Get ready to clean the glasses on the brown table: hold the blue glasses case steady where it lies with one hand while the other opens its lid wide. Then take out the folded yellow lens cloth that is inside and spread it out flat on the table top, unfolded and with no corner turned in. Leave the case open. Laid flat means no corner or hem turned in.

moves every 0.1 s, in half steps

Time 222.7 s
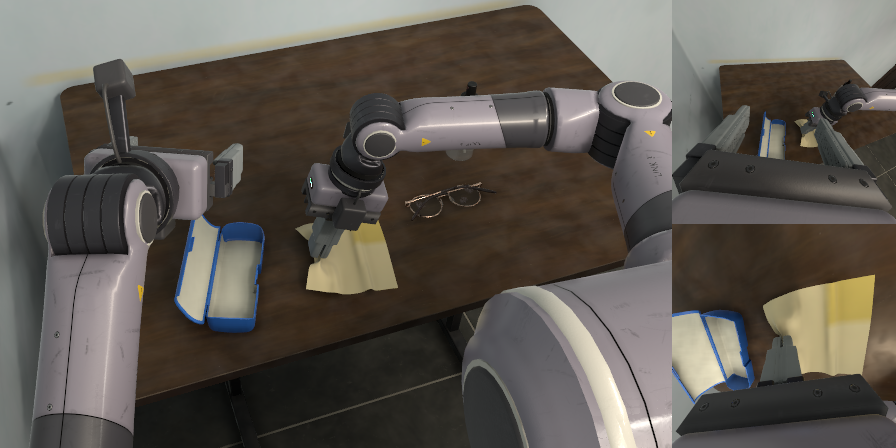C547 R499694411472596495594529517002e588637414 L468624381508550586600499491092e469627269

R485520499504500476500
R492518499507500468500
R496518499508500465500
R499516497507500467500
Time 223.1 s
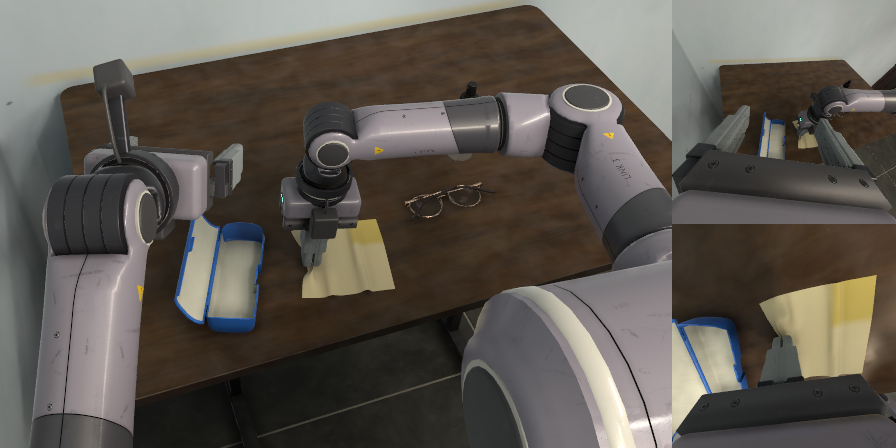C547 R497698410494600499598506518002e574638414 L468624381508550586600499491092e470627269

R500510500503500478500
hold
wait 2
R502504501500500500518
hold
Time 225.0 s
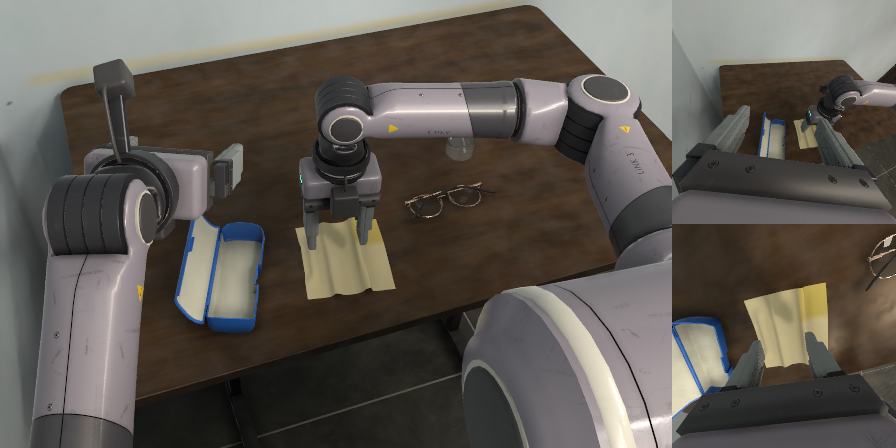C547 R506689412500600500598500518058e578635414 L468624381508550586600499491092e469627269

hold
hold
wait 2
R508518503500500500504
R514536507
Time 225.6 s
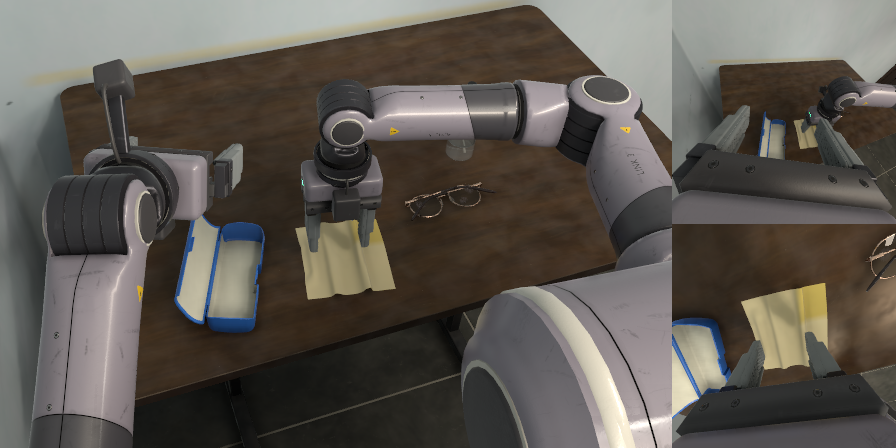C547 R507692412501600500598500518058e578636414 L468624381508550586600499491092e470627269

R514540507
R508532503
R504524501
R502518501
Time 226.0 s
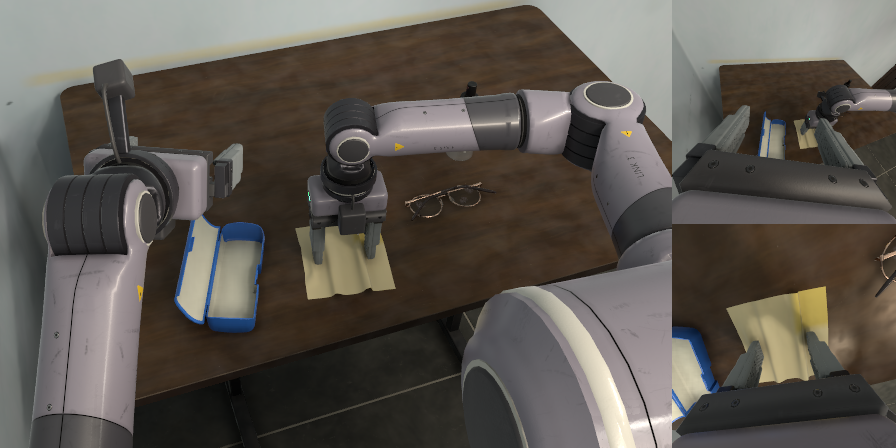C547 R509698413500600500598500518062e580637414 L468624381508550586600499491092e469627269

R500510500
hold
R500504500
hold
R500504500499500502532
hold
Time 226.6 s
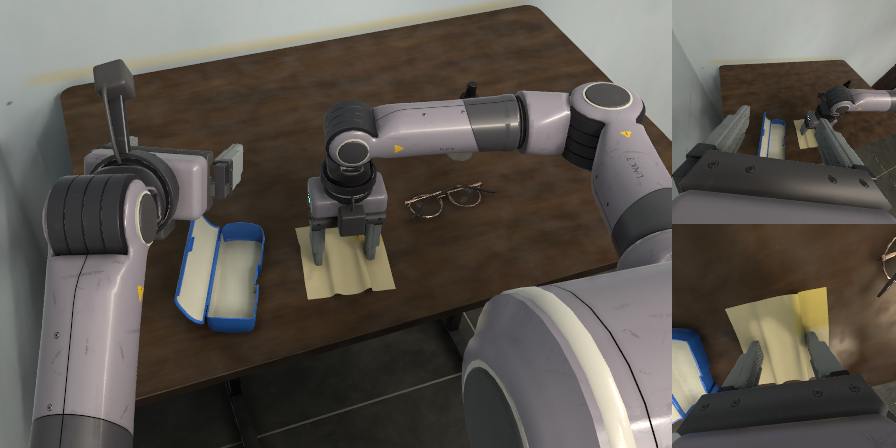C547 R508698413500600500598500518062e580638414 L468624381508550586600499491092e469627269

hold
R500504500500500500500
hold
hold
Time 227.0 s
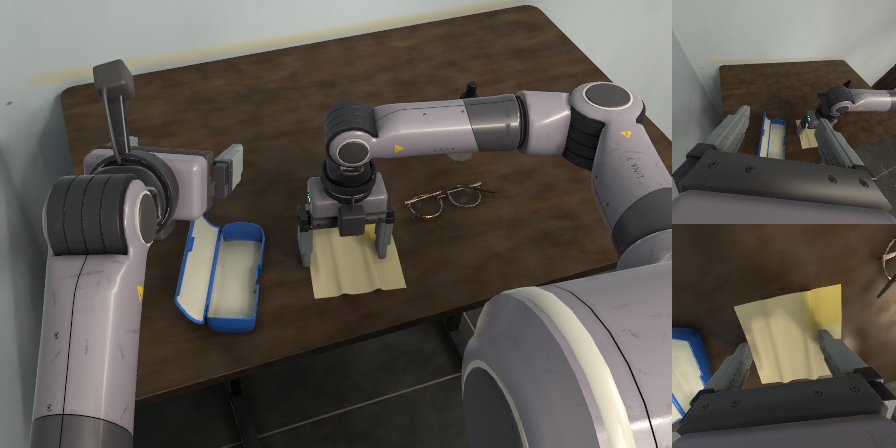C547 R508698413500600500598500518094e580638414 L468624381508550586600499491092e469627269

R500502500
R500486500
R500466500
R500450500
R500452500
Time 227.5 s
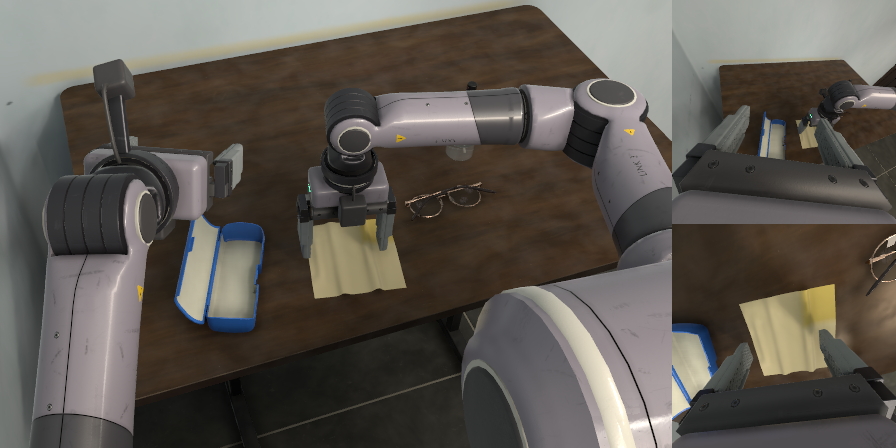C547 R508692413500600500598500518094e581636414 L468624381508550586600499491092e469627269

R500472500
R500490500
hold
hold
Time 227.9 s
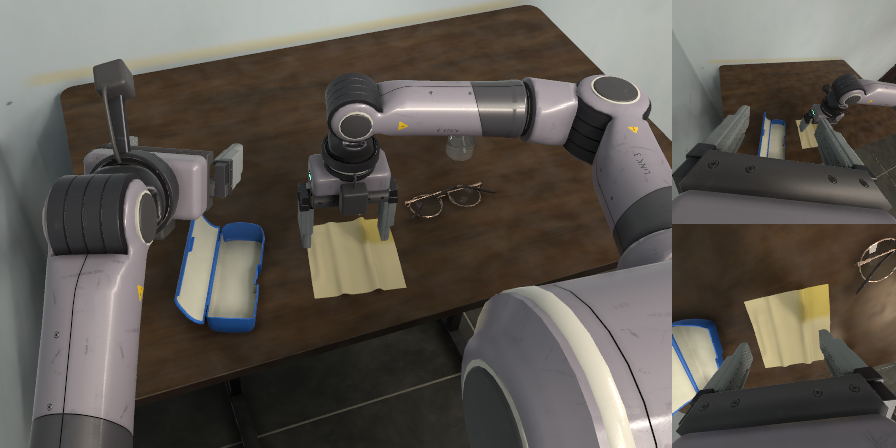C547 R508689413500600500598500518094e581635414 L468624381508550586600499491092e470627269

R485492505511476512487
R471484511523452525474
R466478513527442531500e532490500
R464478513527442533461
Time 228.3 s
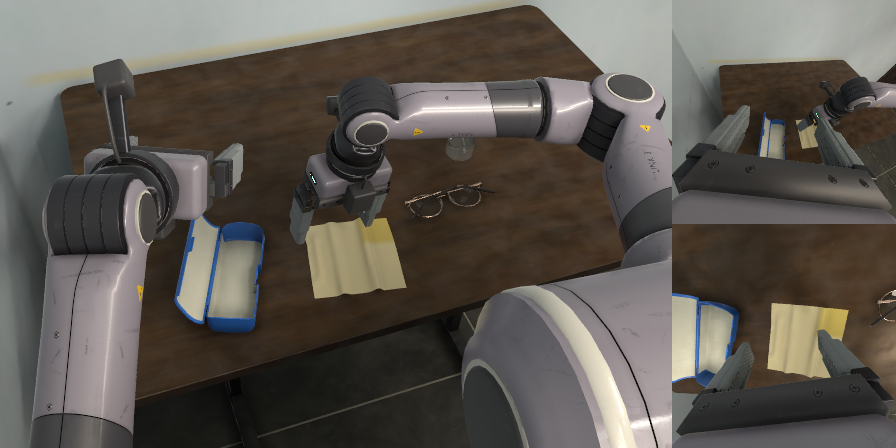C547 R503685415482598511586511549074e584634414 L468624381508550586600499491092e469627269

R460482511527442533500
R457486508527442533488
R451490508527444533500
R446494509527444533492
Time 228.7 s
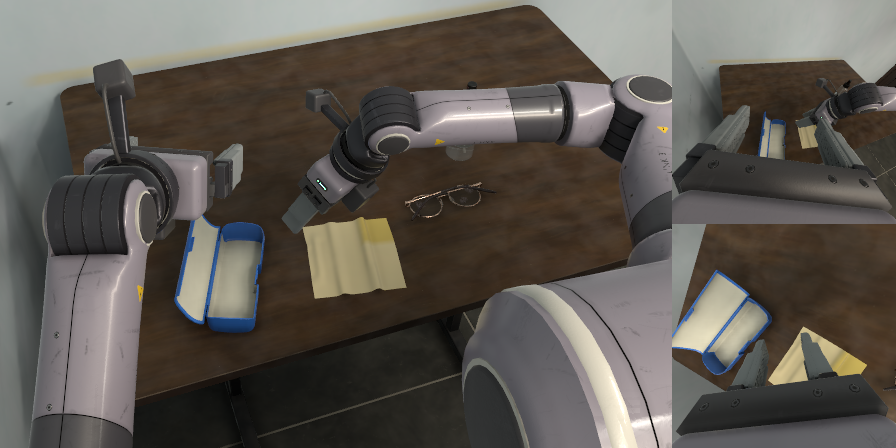C547 R493683417454587516555515582039e590635414 L468624381508550586600499491092e469627269

R440498507527442531500
R437502505529442531491
R435504503529442533500
R442506503526446530500
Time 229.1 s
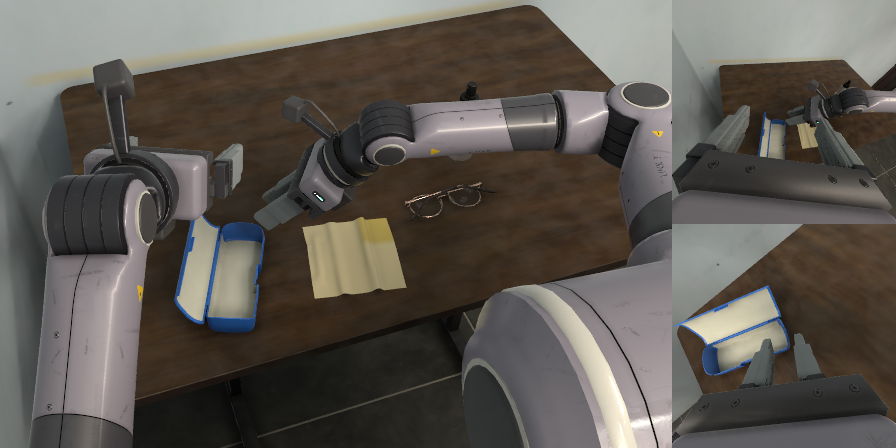C547 R480683418430571507514504599030e591637414 L468624381508550586600499491092e469627269

R463504502516466520500
R485502501506486508500
hold
hold
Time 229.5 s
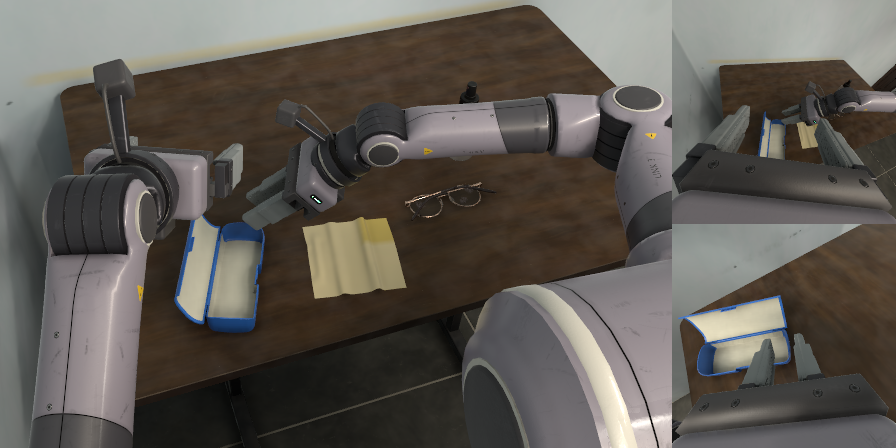C547 R477684418426567502503500600030e589638414 L468624381508550586600499491092e469627269

R489516502500496500497
R477530505500492500500
R473536503500492500500e468508501
R478532503500494500500
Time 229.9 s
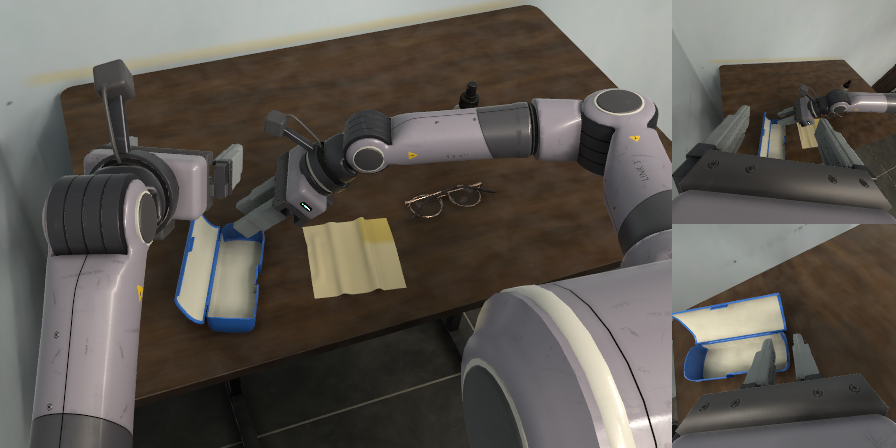C547 R473689419426567499498500600027e585640414 L468624381508550586600499491092e469627269

R482526502
R487526500
R494516500
hold
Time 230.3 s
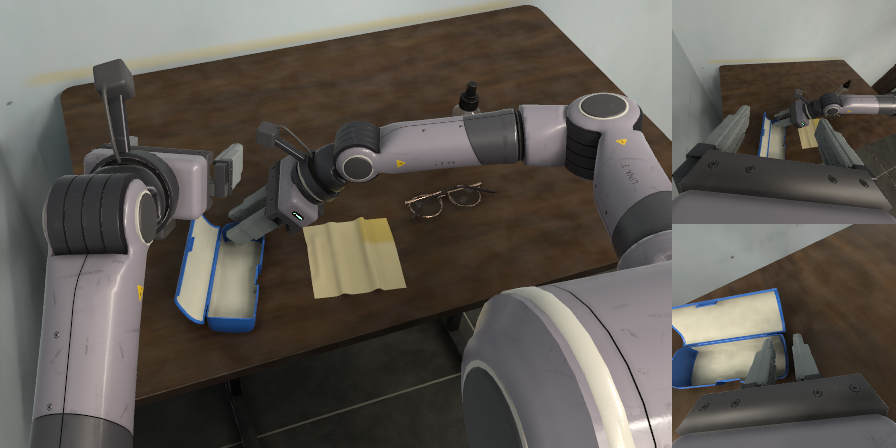C547 R470694419426567498497500600027e582641414 L468624381508550586600499491092e470627269

hold
R500500500500500500473
hold
hold
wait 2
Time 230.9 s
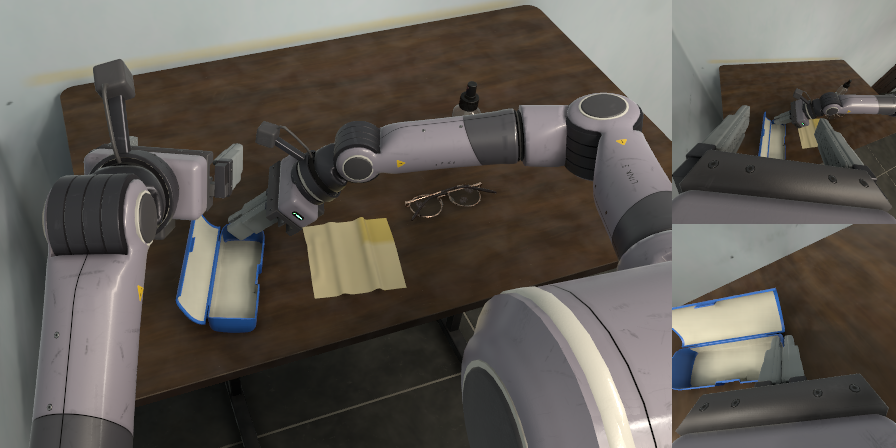C547 R470694419426567498497500600005e582641414 L468624381508550586600499491092e470627269

hold
hold
hold
R502478501
R504458506500506500500
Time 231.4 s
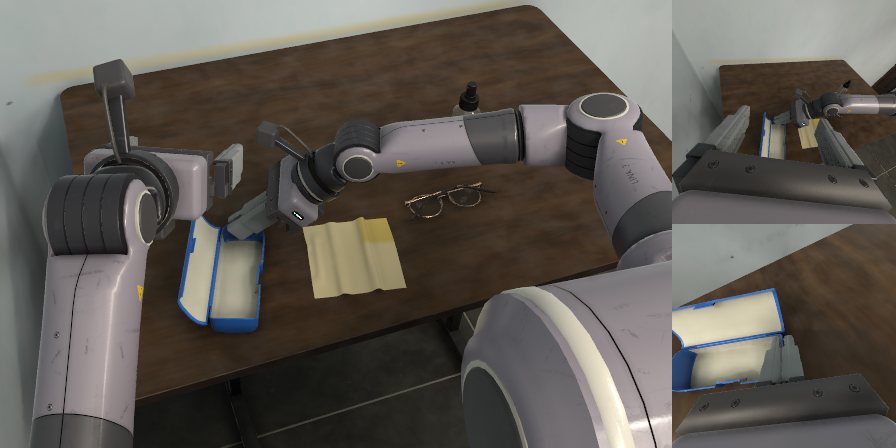C547 R471692419426567498497500600005e582641414 L468624381508550586600499491092e470627269

R514460522500520500500
R522478540500532500500
R530492553498542499500
R533498556498548499500
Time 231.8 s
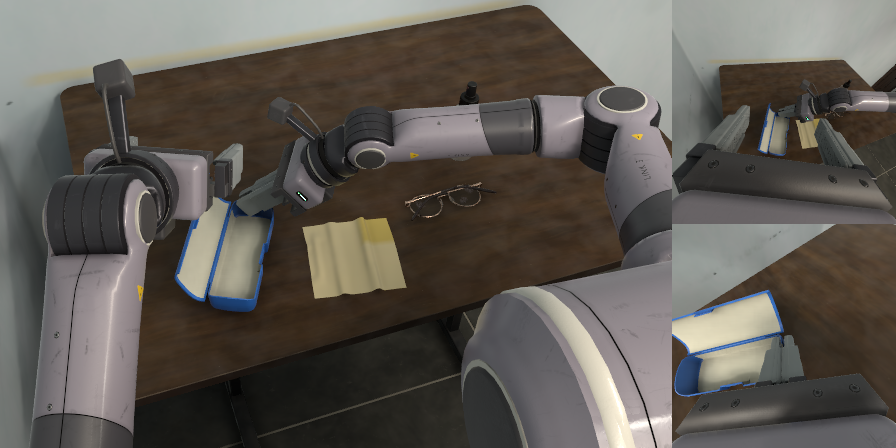C547 R474687425426567510514500599005e586639414 L468624381508550586600499491092e470627269

R536500559500552500500
R538500560500554500500
R538500560500554500500
R538500560499552502500
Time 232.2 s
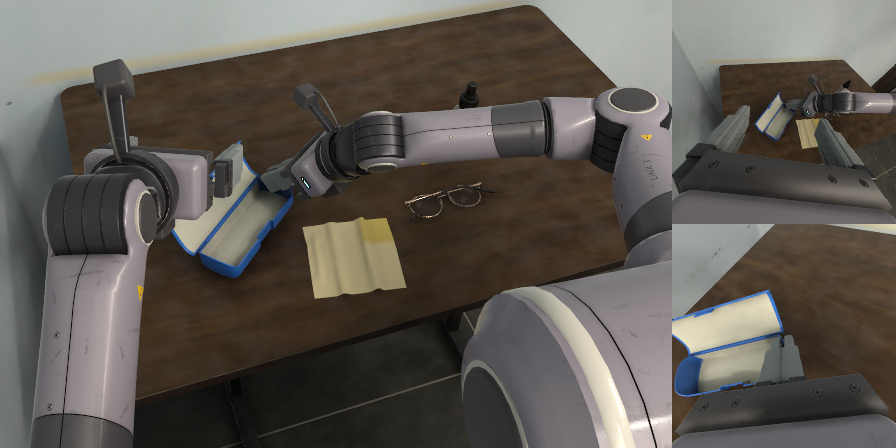C547 R483687439437567539553500585005e588639414 L468624381508550586600499491092e470627269

R539500558499552502500
R540500554498550499500
R532504543498540499500
R523510531500528500500e489500500
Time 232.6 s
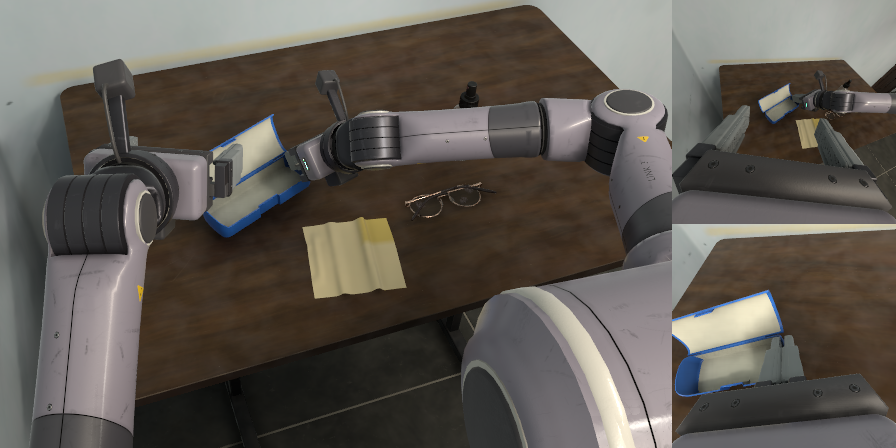C547 R490687450454567558578500562005e587640414 L468624381508550586600499491092e470627269

R513520517500516500500e489500500
R506524508500508500500
R501528503500504500500
R500526500
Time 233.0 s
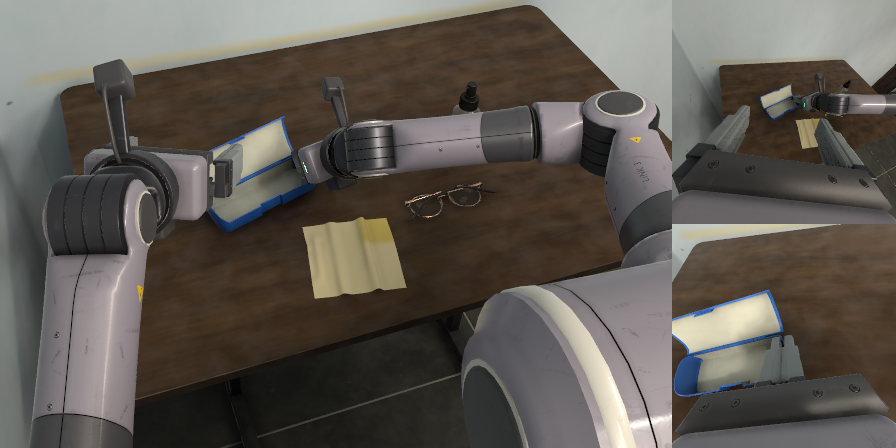C547 R492691452459567562583500555005e586640414 L468624381508550586600499491092e469627269

R501516498
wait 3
R499502502500500500523
hold
R500502500
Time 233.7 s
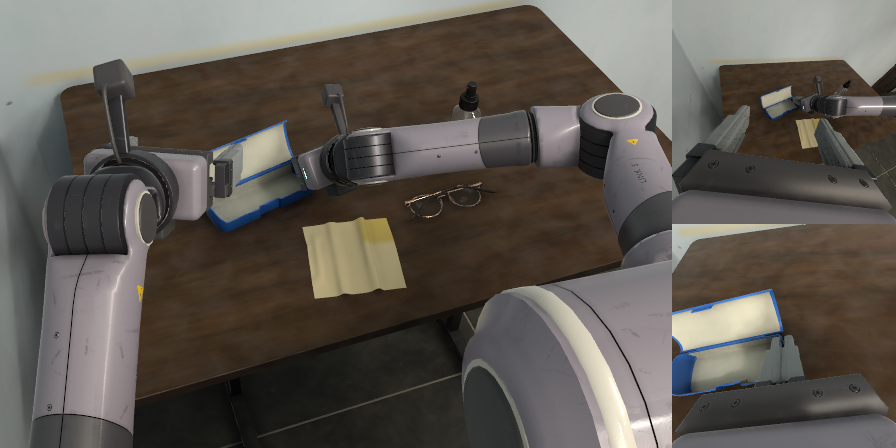C547 R492693452459567562583500555005e585641414 L468624381508550586600499491092e469627269

hold
hold
hold
R503484497
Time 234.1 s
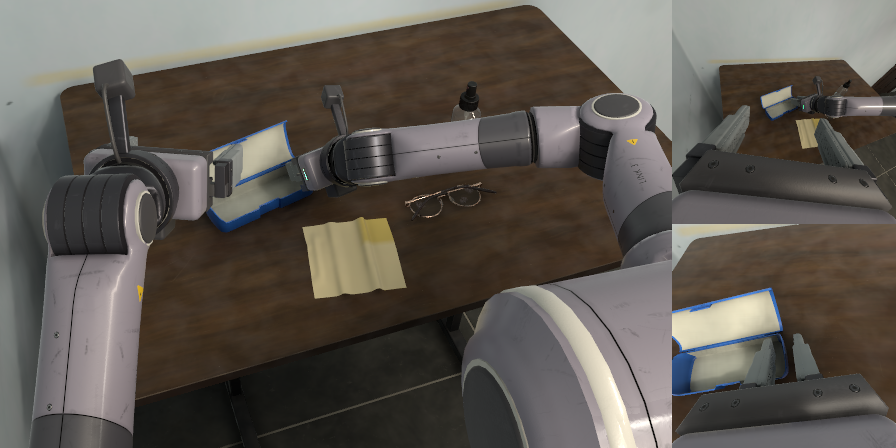C547 R492694452459567562583500555028e585641414 L468624381508550586600499491092e469627269

R508456488
R517434476500500500515
R528430463
R541432451500500500540
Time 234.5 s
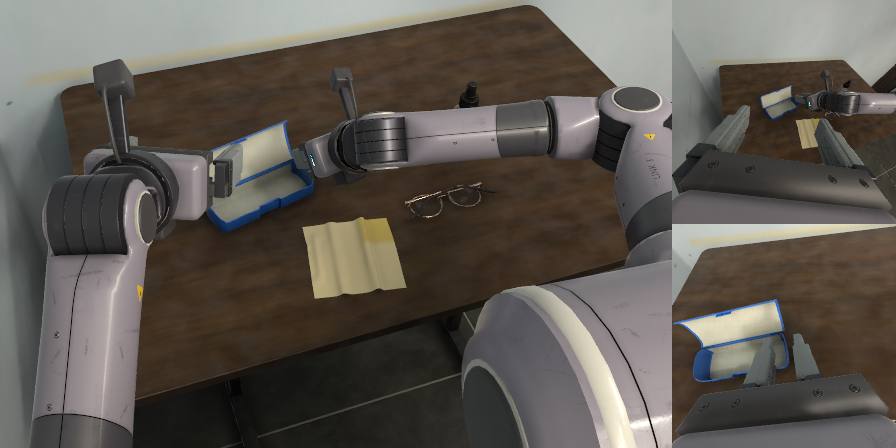C547 R495684449459567562583500555028e590638414 L468624381508550586600499491092e469627269

R549432439500500500540
R544446446500500500540
R523474472501500498522
hold
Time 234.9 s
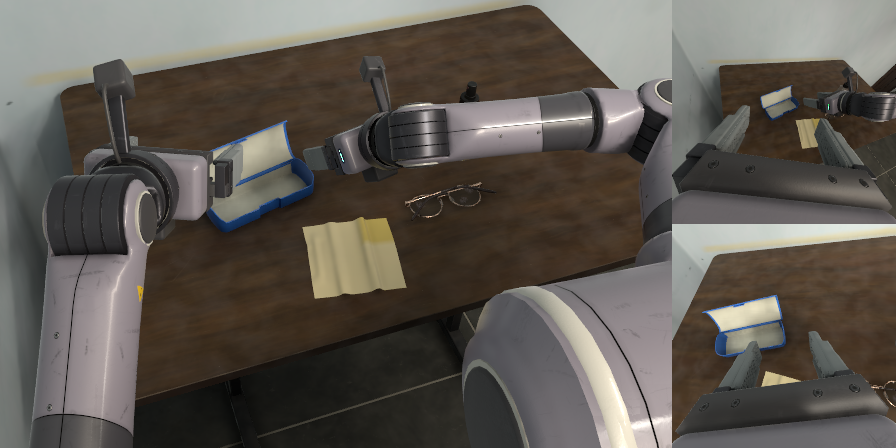C547 R504671438459567562583500555068e598635412 L468624381508550586600499491092e469627269

hold
hold
hold
hold
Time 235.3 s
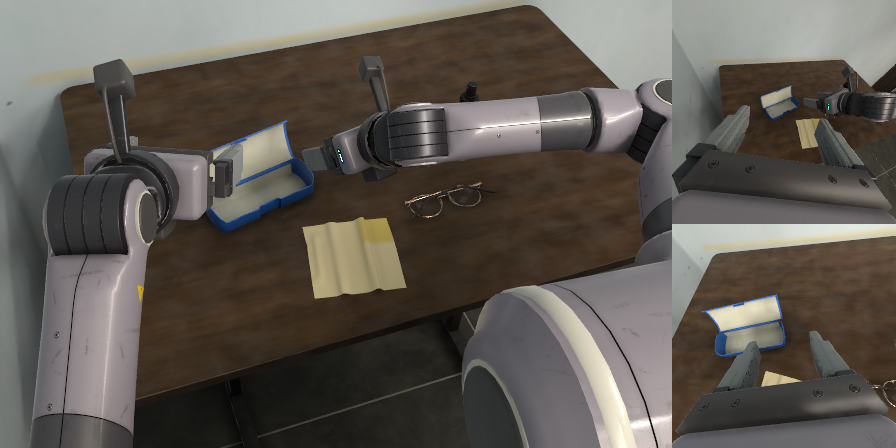C547 R504672438459567562583500555070e598635412 L468624381508550586600499491092e469627269

hold
hold
hold
hold
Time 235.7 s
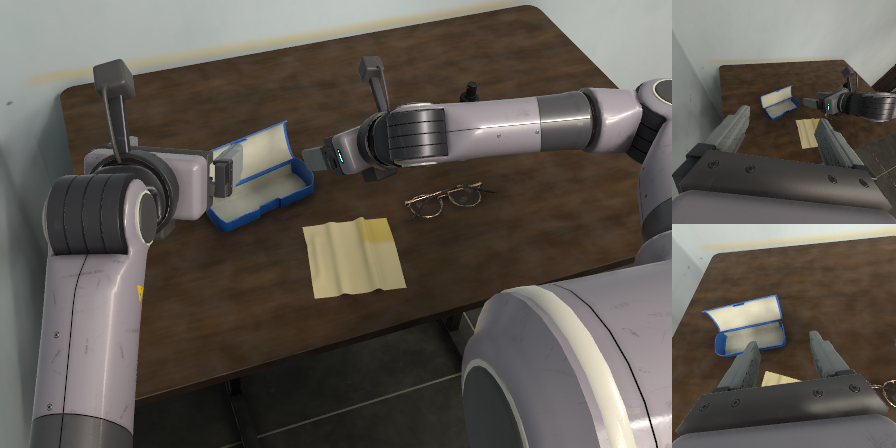C547 R504672438459567562583500555070e598635412 L468624381508550586600499491092e469627269

hold
hold
hold
hold
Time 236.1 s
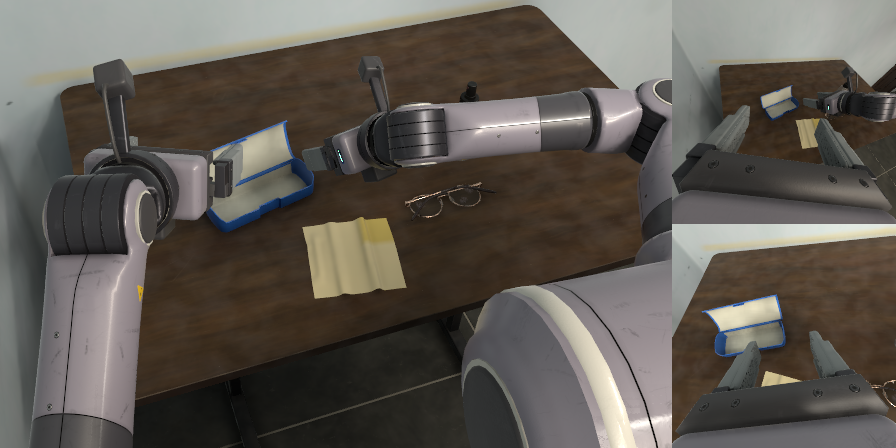C547 R504672438459567562583500555070e598635412 L468624381508550586600499491092e469627269

done
